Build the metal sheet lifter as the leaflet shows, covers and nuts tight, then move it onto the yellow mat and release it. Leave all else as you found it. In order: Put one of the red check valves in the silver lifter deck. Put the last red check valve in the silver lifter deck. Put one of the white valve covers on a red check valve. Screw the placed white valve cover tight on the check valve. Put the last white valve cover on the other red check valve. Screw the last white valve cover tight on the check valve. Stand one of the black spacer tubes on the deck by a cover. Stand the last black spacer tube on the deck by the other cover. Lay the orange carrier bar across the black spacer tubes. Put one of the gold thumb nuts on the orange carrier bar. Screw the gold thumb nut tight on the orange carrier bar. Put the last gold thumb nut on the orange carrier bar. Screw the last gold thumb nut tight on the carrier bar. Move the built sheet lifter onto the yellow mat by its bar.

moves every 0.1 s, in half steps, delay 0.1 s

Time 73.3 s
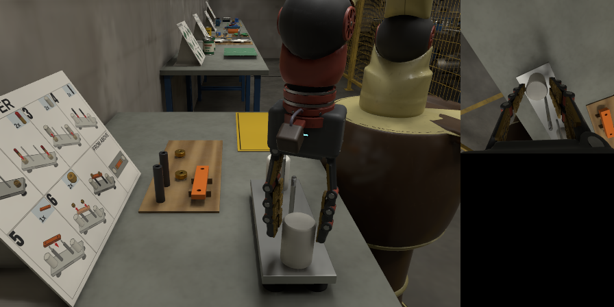C524 R524574355500600501408500538057e569436419

R502496502500410500500
R502496502498386500500
R500498502498382498500
R501496504500382498500
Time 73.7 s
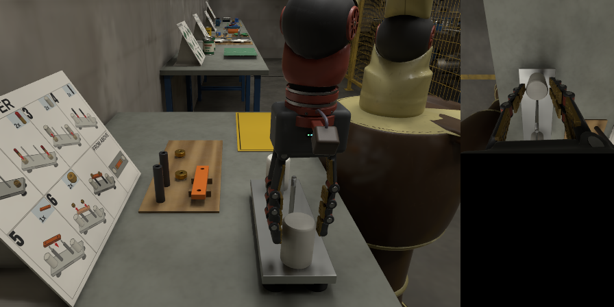C524 R525574355500600501401500484057e570436419

R501496504500382500500
R500496502498382500500
R500496502500382498500
R501496504500382498500
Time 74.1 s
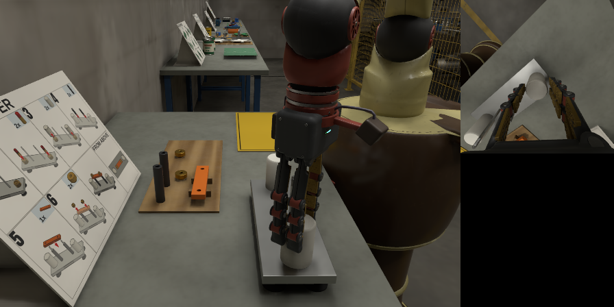C524 R524574355499600500448500415057e570436420

R500496502498382500500
R503498503498382500500
R502496502500382500500
R500496502500382498500
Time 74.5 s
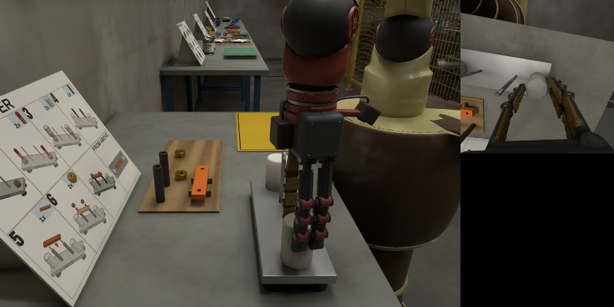C524 R524574355499600499531500405057e570436420

R500496502500382498500
R501496504498382498500
R502496502498390500483
R500496502498430500500
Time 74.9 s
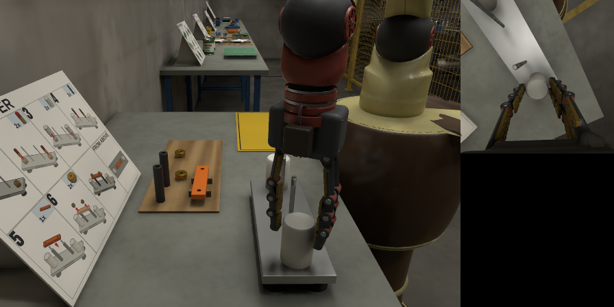C524 R524574355500600499593500462057e570436420

R500498502500472500500
hold
hold
R503496503
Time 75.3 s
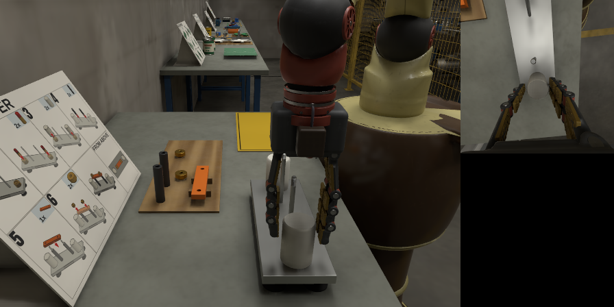C524 R524574354500600499600500493056e569436420

hold
hold
hold
hold
R501496504500548502490
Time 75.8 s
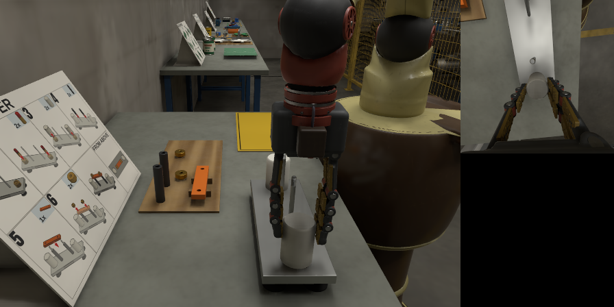C524 R525574354500600499600500493048e570436420

R501496504500596502500
R501496504500618502500
R501496504500618502500
R501496504502618502500
